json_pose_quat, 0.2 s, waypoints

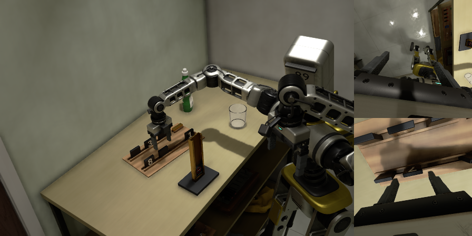R 454 -466 92, 0 0 -100, -94 -35 0, 72. L 327 237 480, 0 0 -100, 0 -100 0, 110. Base. Camera 833 849 1158, -27 -78 -57, -92 39 -9
{"right": {"position": [0.454, -0.466, 0.092], "rotation": [0.000, -0.823, 0.569, 0.001], "gripper": 0.072}, "left": {"position": [0.327, 0.237, 0.480], "rotation": [0.000, 1.000, 0.001, 0.000], "gripper": 0.110}, "base": [0.000, 0.000, 0.000]}

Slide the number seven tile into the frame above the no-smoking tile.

{"right": {"position": [0.455, -0.466, 0.076], "rotation": [0.002, -0.826, 0.564, 0.001]}, "left": {"position": [0.327, 0.236, 0.480]}}
